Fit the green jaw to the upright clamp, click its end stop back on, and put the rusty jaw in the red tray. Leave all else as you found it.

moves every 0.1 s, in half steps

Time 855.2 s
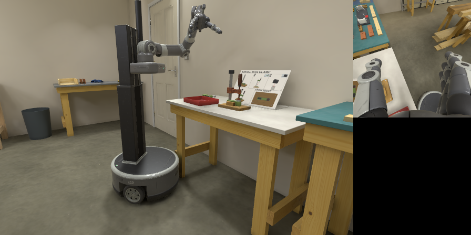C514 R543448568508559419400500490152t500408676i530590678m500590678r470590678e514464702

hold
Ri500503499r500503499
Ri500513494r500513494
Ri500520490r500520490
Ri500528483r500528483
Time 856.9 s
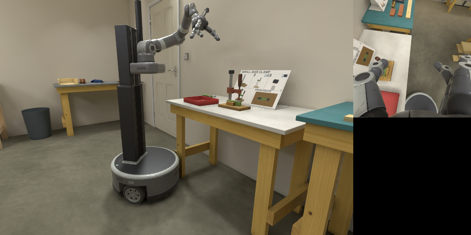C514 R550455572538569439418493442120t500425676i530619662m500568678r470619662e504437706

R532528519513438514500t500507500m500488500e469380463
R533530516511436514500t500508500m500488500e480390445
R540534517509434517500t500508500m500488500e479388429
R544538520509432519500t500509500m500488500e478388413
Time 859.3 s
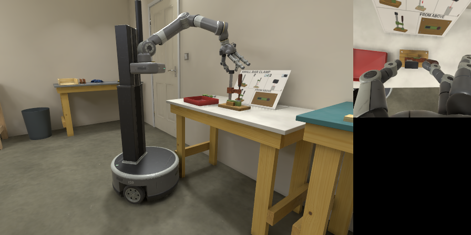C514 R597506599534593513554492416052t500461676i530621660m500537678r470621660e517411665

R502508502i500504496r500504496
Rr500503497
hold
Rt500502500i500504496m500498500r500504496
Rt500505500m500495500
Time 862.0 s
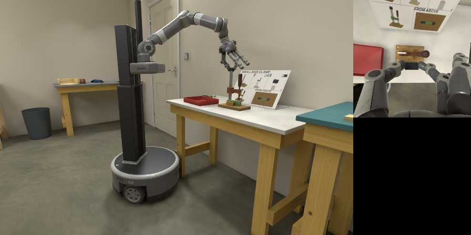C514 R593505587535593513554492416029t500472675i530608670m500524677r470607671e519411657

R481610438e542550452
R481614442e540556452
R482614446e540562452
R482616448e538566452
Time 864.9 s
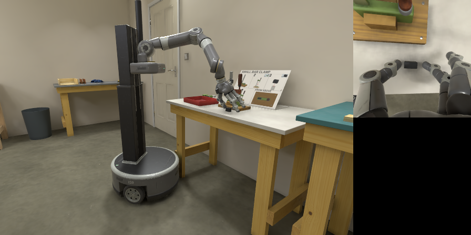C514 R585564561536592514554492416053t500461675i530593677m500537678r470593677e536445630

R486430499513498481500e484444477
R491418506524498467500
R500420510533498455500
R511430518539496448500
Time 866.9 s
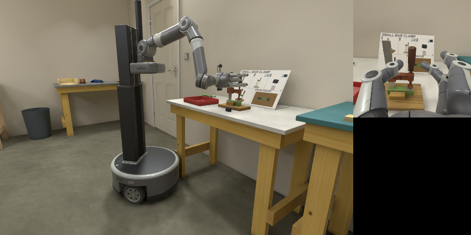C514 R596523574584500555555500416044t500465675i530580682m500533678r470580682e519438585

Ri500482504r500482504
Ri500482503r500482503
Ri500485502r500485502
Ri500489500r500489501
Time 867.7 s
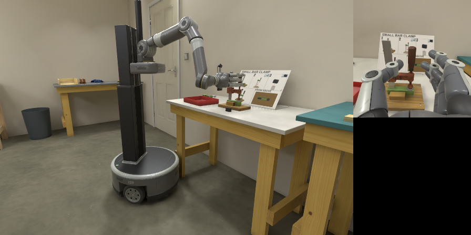C514 R596523574584500555555500416044t500465676i530550685m500533678r470550685e519438585

R512500510i500494499r500495499
R526500518i500495498r500495499
R535500522i500495498r500495498
R535500522i500495498r500495498
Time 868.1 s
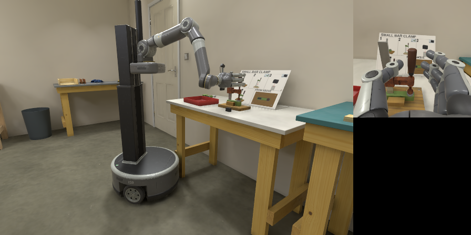C514 R602523578584500555555500416044t500465676i530543683m500533678r470544683e521439587

R530500521i500494498r500496498
R526498518i500494498r500495498
R516498509i500495498r500495498
Ri500495498r500495498
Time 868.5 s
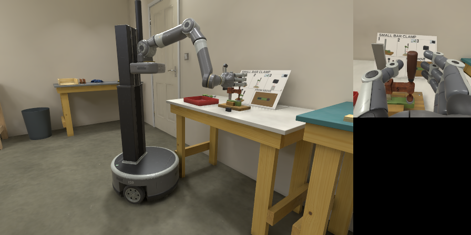C514 R606523581584500555555500416044t500465676i530537680m500533678r470538681e523439590

Ri500495498r500495498
Rr500495498
Rt500511500i500490499m500490500r500491498
Rt500521497i500485496m500485497r500485497
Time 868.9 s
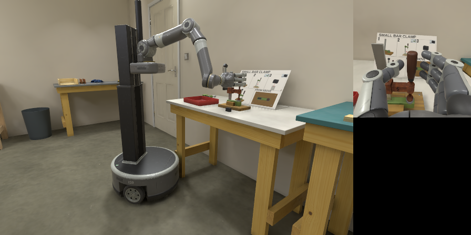C514 R606523581584500555555500416035t500470676i530529679m500528678r470530678e523439591

Rt500523494i500484495m500484495r500484496
Rt500523492i500484495m500484494r500484495
Rt500524490i500485494m500485494r500485494
Rt500524490i500485494m500485494r500485494
hold
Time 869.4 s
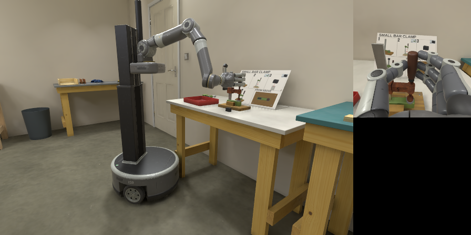C514 R606523581584500555555500416020t500478675i530521676m500521675r470520676e523439591

hold
hold
hold
R504498497505500503500e505504507
R507496495507498505500
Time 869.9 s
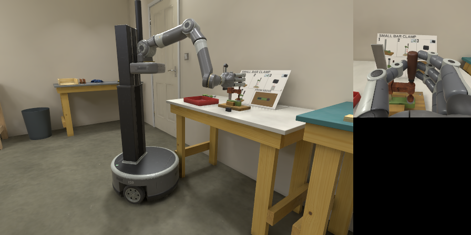C514 R606523581583500555555503417019t500478675i530521676m500521675r470520676e523440591

R506482497507498503500
R503464495504500501500
R501444496
R502428498
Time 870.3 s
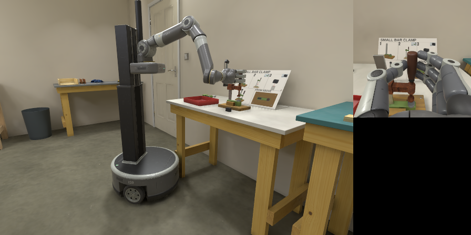C514 R607515581583501556556505417019t500478675i530520675m500521675r470520676e522435592

R504420497
R502418498e486444523
R502418498e486446525
R504418497
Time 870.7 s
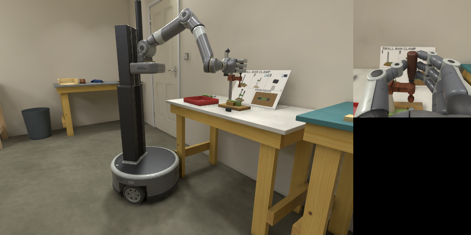C514 R607498581583501556556504417019t500478675i530520675m500521675r470520676e519423597

R502418498
R500418500500500500500
R492424512495492505500
R479436528488480512500
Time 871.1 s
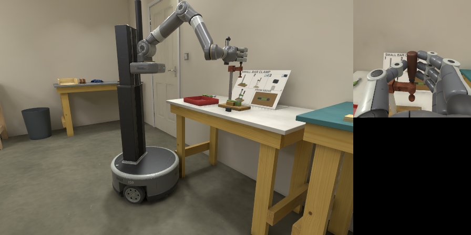C514 R606484582581504558558503419019t500478675i530519675m500521675r470520676e514411602

R457472557478462522500
R441512578467448528500e490472532
R436540585459442530500
R439550586456442526500
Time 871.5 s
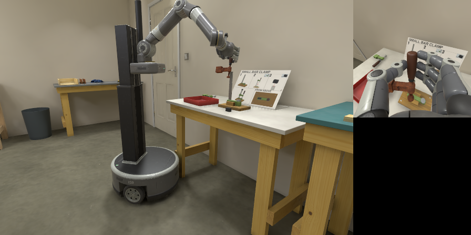C514 R594485597554533577582500442019t500477675i530519675m500520675r470520676e510404609

R438554584455444520500
R438560584454446516500
R440562584452446513500
R440566584451446509500e496478590
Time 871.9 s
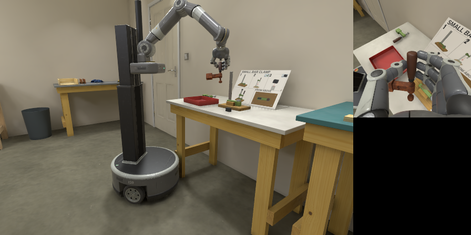C514 R578501618513568572599497484019t500477675i530519675m500520675r470519675e510399622

R440566584452446503500
R440570586451448501500
R440572584453450496500
R440574582454450494500
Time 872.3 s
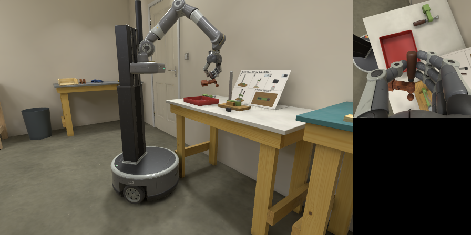C514 R565517635492589545597496524019t500477675i530519674m500520675r470519675e506393642

R441576580455452490500
R441580578458452483500e461488597
R443584576462454481500
R446586571464458480500
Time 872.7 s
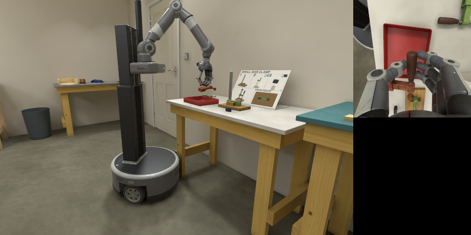C514 R553536652494599514582497557019t500477675i530519674m500520674r470519675e499391662

R457584555471466485500
R468578536480476489500
R481562520488486492500
R491544508
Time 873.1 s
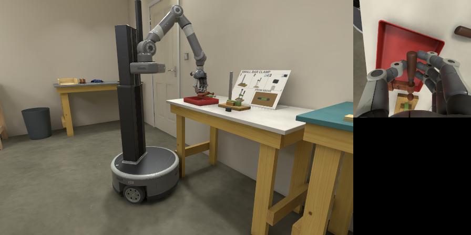C514 R547551658500600501572499569019t500477675i530519674m500519674r470519675e499396673

R494522501498498498500
R498506500
hold
hold
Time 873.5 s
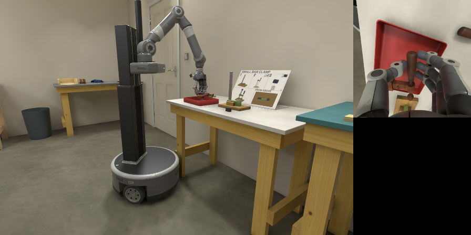C514 R547553659500600501572499569019t500477675i530519674m500519674r470519675e501398673

R494516499496500501500
R489536498
R491548497e528532507
R497548496498500498500
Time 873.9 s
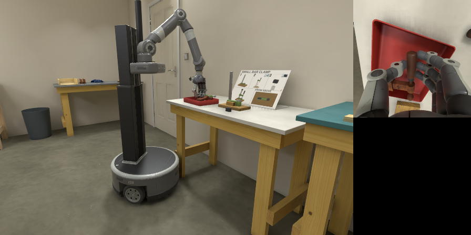C514 R545562658499600500572501569019t500477675i530519674m500519674r470519675e505402674

R500540498
R500526500
R500514498
R498504500
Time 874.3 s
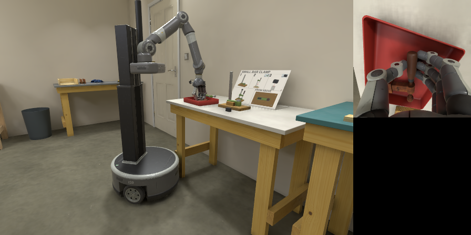C514 R545567658500600499572501569019t500477675i530520675m500520675r470519675e510407674

hold
hold
Rt500502498i500509500m500509500r500509500
Rt500484499i500507498m500507498r500507498
Rt500484499i500507498m500507498r500507498
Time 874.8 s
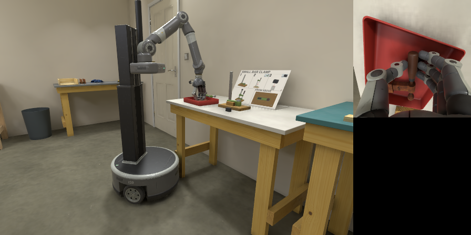C514 R545567658500600499572501569025t500476674i530525675m500525674r470524675e510407674

Rt500482500i500509499m500509499r500509499
R500500500t500496501i500507503m500506503r500507502
Rt500502501i500502503m500501503r500503503
Rt500505501r500499503
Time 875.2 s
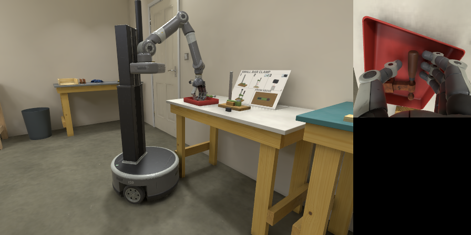C514 R545567658500600499572501569047t500462675i530532675m500532675r470532675e510407674

Rt500504501i500498502m500498502r500499502
hold
Rr500500501
Rm500500501
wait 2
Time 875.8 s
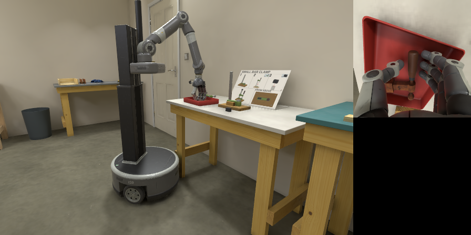C514 R545567658500600499572501569040t500467676i530531678m500531678r470531678e510407674

R500492500e502492500
R500478500e502478500
R500462500e500464500
R500450500e496454501
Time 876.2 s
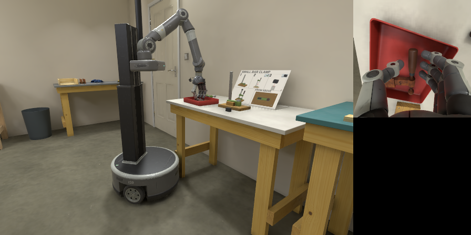C514 R545561658500600499572501569040t500467676i530531678m500531678r470531678e509402674

R500446500e494450501
R500452500e496454501
R500456500e498458500
R500460500e500462500
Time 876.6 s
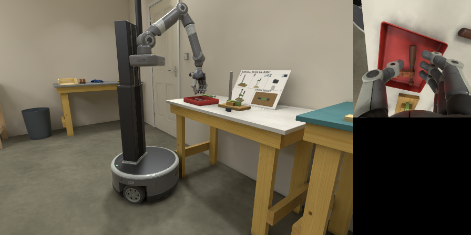C514 R545550658500600499572501569040t500467676i530531678m500531678r470531678e508391674

R500462500e502464500
R500462498e502462502
R500468498e506466499
R500480500e510476498
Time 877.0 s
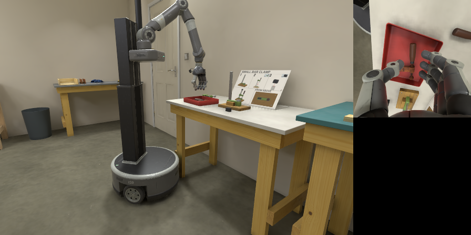C514 R545543658500600499572501569040t500467676i530531678m500531678r470531678e509383674

hold
hold
hold
hold
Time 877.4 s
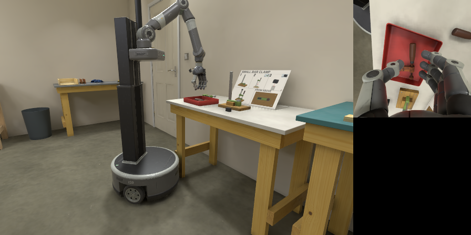C514 R545542658500600499572501569040t500467676i530531678m500531678r470531678e510382674

hold
R507500515500516500500
R514504532500534500500
R520508551500554502500
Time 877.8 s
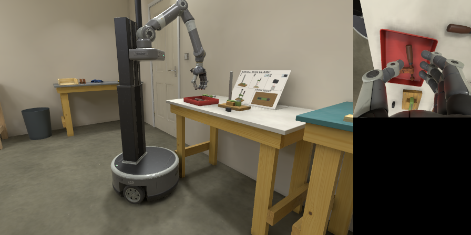C514 R547543661500600499580501560040t500467676i530531678m500531678r470531678e509384678

R528510566502572500500
R532510575500582500500e466550594
R533512579500586500500e461558597
R533512581500586498500
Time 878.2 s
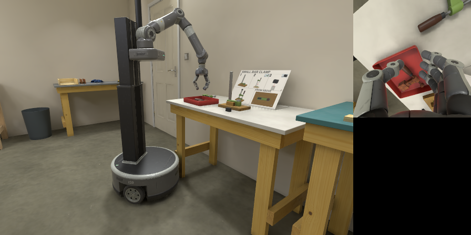C514 R554546680499600499600501495040t500467676i530531678m500531678r470531678e502395698

R534512577500586498500
R534512577502586498500
R532512577502586498500e462570562
R529518572502578500500e464576557
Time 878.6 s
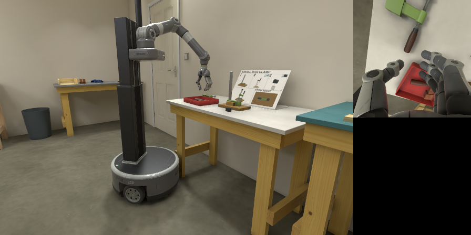C514 R562548697499600500576501435040t500467676i530531678m500531678r470531678e494409713

R526528562502566500500e479568538
R520536541500546498500
R509538519500524498500
R503528506502508498500
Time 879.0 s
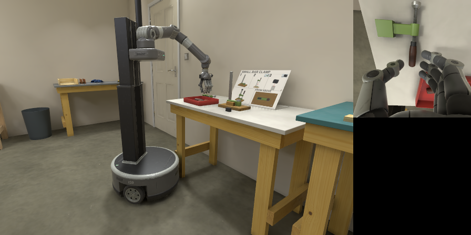C514 R565556705499600500554500416040t500467676i530531678m500531678r470531678e491422719

R500512500
hold
hold
hold
R500502498
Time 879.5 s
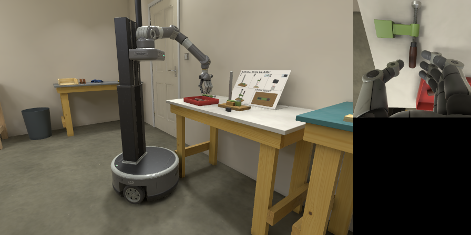C514 R565557705500600500554500416040t500467676i530531678m500531678r470531678e492423718

R500514498
R500528498
R502536498
R502538500
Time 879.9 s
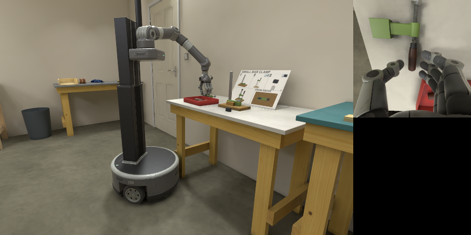C514 R565561704500600500554500416040t500467676i530531678m500531678r470531678e493427718

R500534498500502500500
R500528500
R500516500
hold
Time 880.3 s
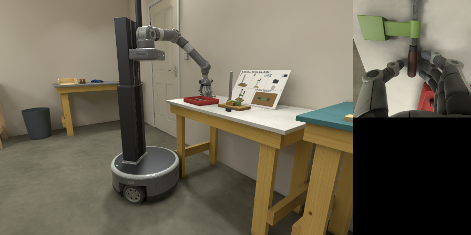C514 R565568704499600500553500415040t500467676i530531678m500531678r470531678e495431718

hold
hold
hold
Rt500516500i500491501m500492501r500492501
Rt500524493i500484495m500484495r500484495
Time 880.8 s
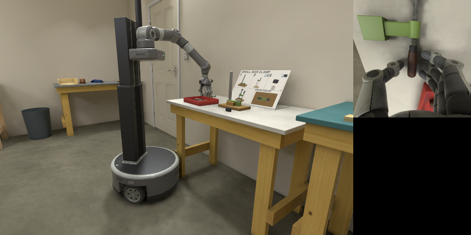C514 R565568704500600500553500415040t500467676i530530678m500531678r470531678e495431718

Rt500524493i500484495m500484495r500484495
Rt500524490i500484494m500484494r500484494
Rt500525489i500485494m500485494r500485494
hold
Rm500485494r500485494
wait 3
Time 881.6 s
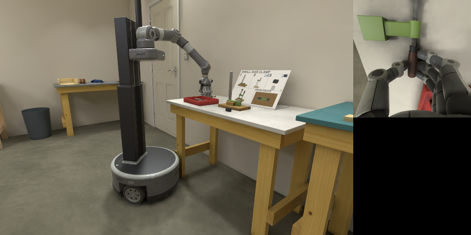C514 R565568704500600500554501416019t500480674i530520676m500522676r470522676e495431718

R501478494e491486504
R503454485e490470502
R510436464
R515426436
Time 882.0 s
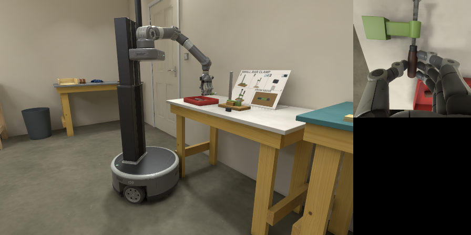C514 R567558699500600500554500416019t500479675i530519675m500521676r470521675e494425717

R520434411
R522446396500500500500
R514454388e537460457
R503460386e535464457
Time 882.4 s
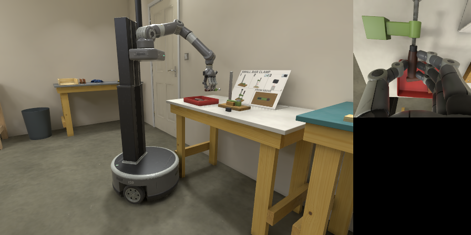C514 R570547675500600500554500416019t500479675i530519675m500521676r470521675e501414709

R491466386
R485470385
R479474384500498500500
R473478385e533470445
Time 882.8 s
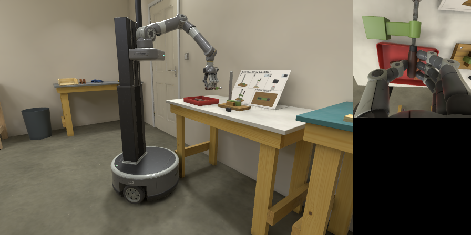C514 R566541650500600500554500416019t500479675i530519675m500521676r470521675e509405697

R469480386e531474446
R467484386e532474439
R467488386e536480430
R469494384e538488428
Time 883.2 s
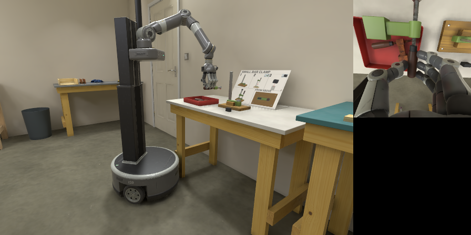C514 R559538625499600500554500416019t500479675i530519675m500521676r470521675e516400684

R471504383e541498423
R473512385e542508419
R475524387500500498500e543520415
R480534388e543528411
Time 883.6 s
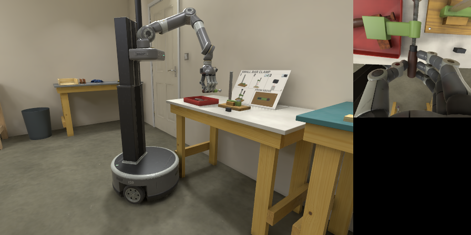C514 R553543599500600499555500416019t500479675i530519675m500521676r470521675e526402667

R482546391e542542407
R487554397e538552408
R488558403e533556411
R490558410e525556416
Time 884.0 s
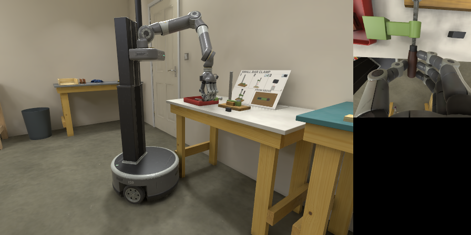C514 R551555577499600500555500416019t500479675i530519675m500521676r470521675e534414647

R491558430
R495554452
R498542478
R499530494
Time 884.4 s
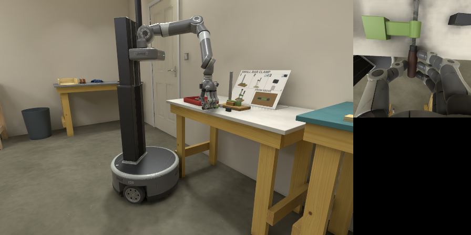C514 R549566568500600500555500416019t500479675i530519675m500521676r470521676e537425635

R500514500
R500504502
hold
hold
Rt500485500i500508499m500509499r500509499
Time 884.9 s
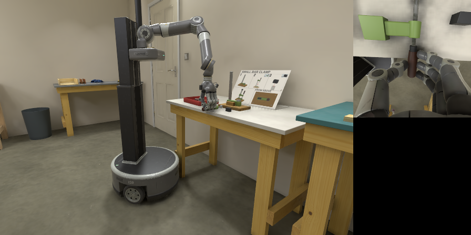C514 R549568568500600500554500416019t500479675i530519675m500521676r470521676e538426634

Rt500485499i500507498m500507498r500507498
Ri500507498m500507498r500507498
R500502500t500489500i500511501m500509501r500508501
Rt500498501i500507503m500505503r500505503
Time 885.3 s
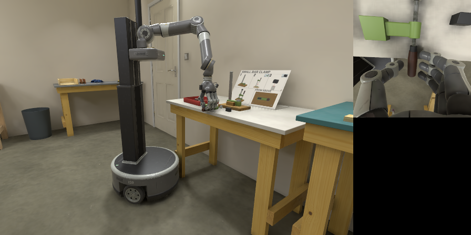C514 R550568568500600500554499416040t500465674i530527674m500529674r470529674e538426634

Rt500502502i500502503m500501503r500501503
Ri500499503m500499502r500499503
Ri500499502
hold
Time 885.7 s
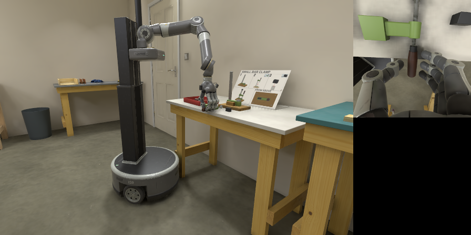C514 R550568568500600500554499416041t500466676i530531677m500531677r470531678e538426634

hold
hold
R498498498506500491500t500499500i500575492r500576492
R493496495515500481500i500592480r500593480
R486494488523500469500e479462398
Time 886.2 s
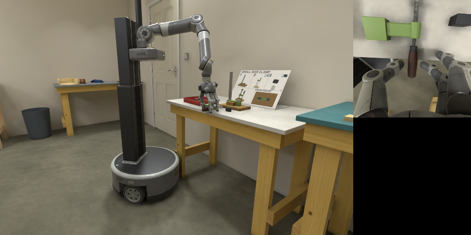C514 R549568568507600505555500416041t500467676i530589678m500531678r470589678e537423627

R484494491527500460500e472476377
R484498491530500454500i500511492r500510492e463494366
R486502490532500451500i500505496r500504496e454514358
R486506488532500451500i500502498r500502498
